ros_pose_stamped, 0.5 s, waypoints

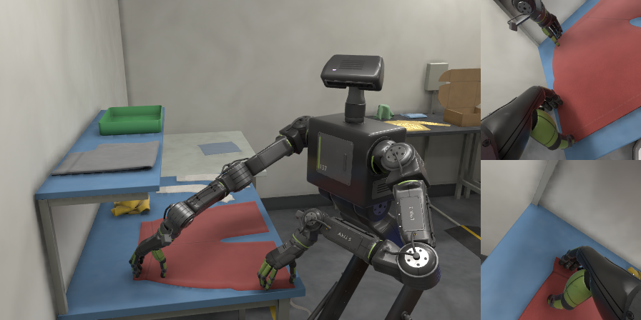R 693 -147 836, 0 -1 -100, 81 -59 1, 64, tips 14 7 125, 21 86 126, 4 86 125, -12 87 122, -28 89 109. L 380 94 837, 0 0 -100, -93 36 0, 64, tips 15 -7 125, 21 -86 125, 4 -86 125, -12 -87 122, -28 -89 109. Base. Camera 1010 967 1574, -48 -82 -31, -86 51 -1
right_pose: {position: {x: 0.6929, y: -0.1475, z: 0.8363}, orientation: {x: 0.890, y: 0.455, z: -0.001, w: 0.005}}
right_gripper: {position: 0.0642}
right_thumb: {thumb_x: 0.0144, thumb_y: 0.0068, thumb_z: 0.1246}
right_index: {index_x: 0.0207, index_y: 0.0861, index_z: 0.1259}
right_middle: {middle_x: 0.0039, middle_y: 0.0860, middle_z: 0.1252}
right_ring: {ring_x: -0.0123, ring_y: 0.0872, ring_z: 0.1216}
right_little: {little_x: -0.0276, little_y: 0.0887, little_z: 0.1093}
left_pose: {position: {x: 0.3799, y: 0.0937, z: 0.8374}, orientation: {x: -0.565, y: 0.825, z: -0.002, w: 0.000}}
left_gripper: {position: 0.0644}
left_thumb: {thumb_x: 0.0150, thumb_y: -0.0068, thumb_z: 0.1246}
left_index: {index_x: 0.0210, index_y: -0.0863, index_z: 0.1254}
left_middle: {middle_x: 0.0042, middle_y: -0.0862, middle_z: 0.1252}
left_ring: {ring_x: -0.0123, ring_y: -0.0872, ring_z: 0.1215}
left_little: {little_x: -0.0277, little_y: -0.0895, little_z: 0.1092}
base: {forward: 0.0000, left: 0.0000, turn_left: 0.000}

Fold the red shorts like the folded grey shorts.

right_pose: {position: {x: 0.6919, y: -0.1471, z: 0.8330}, orientation: {x: 0.890, y: 0.456, z: -0.004, w: 0.001}}
right_gripper: {position: 0.0641}
right_thumb: {thumb_x: 0.0147, thumb_y: 0.0070, thumb_z: 0.1242}
right_index: {index_x: 0.0217, index_y: 0.0870, index_z: 0.1250}
right_middle: {middle_x: 0.0039, middle_y: 0.0880, middle_z: 0.1252}
right_ring: {ring_x: -0.0123, ring_y: 0.0870, ring_z: 0.1216}
right_little: {little_x: -0.0277, little_y: 0.0894, little_z: 0.1091}
left_pose: {position: {x: 0.3802, y: 0.0932, z: 0.8343}, orientation: {x: -0.565, y: 0.825, z: -0.002, w: 0.000}}
left_thumb: {thumb_x: 0.0151, thumb_y: -0.0067, thumb_z: 0.1246}
left_index: {index_x: 0.0210, index_y: -0.0861, index_z: 0.1254}
left_middle: {middle_x: 0.0042, middle_y: -0.0864, middle_z: 0.1252}
left_ring: {ring_x: -0.0123, ring_y: -0.0870, ring_z: 0.1215}
left_little: {little_x: -0.0277, little_y: -0.0894, little_z: 0.1094}
